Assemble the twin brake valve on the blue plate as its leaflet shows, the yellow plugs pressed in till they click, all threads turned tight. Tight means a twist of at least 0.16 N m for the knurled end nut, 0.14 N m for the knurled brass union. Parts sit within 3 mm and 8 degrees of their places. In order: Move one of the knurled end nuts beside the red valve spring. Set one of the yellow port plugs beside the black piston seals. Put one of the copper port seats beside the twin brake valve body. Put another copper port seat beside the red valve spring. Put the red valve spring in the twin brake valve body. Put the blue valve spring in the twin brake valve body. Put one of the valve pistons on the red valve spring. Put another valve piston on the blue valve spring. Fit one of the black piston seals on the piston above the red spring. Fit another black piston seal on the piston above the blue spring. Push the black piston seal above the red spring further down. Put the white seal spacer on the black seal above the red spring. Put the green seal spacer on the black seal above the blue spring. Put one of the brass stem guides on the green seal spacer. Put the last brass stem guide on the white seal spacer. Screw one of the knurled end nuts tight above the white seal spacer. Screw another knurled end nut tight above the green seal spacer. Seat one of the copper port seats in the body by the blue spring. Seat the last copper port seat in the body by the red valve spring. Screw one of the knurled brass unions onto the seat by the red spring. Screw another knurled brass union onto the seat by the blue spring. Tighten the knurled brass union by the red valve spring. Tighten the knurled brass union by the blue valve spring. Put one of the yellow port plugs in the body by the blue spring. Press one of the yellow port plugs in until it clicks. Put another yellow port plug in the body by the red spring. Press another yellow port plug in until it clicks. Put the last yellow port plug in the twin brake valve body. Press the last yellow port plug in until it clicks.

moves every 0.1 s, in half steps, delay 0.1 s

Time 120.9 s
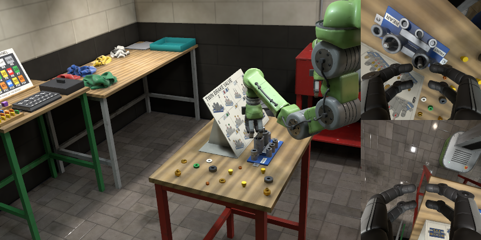C525 R656696705500600500478500402016t519484631i518516631m482516631r482483631e660652631 L563702626500600500502500400029t518523630i518477630m482478630r482523630e597661560

L430506441500526500500
L423528436500528500500
L419540435499530502500
L418542439499530502500
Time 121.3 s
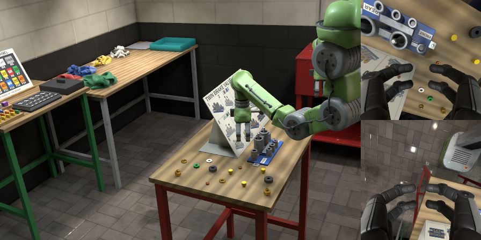C525 R656696705500600500478500402016t519484631i518516631m482516631r482483631e660652631 L549702615501600500485500401029t518523630i518477630m482477630r482523630e594660556

L414544455499532502500
L411544475499532502500
L416540502501528503500
L429532528501524503500
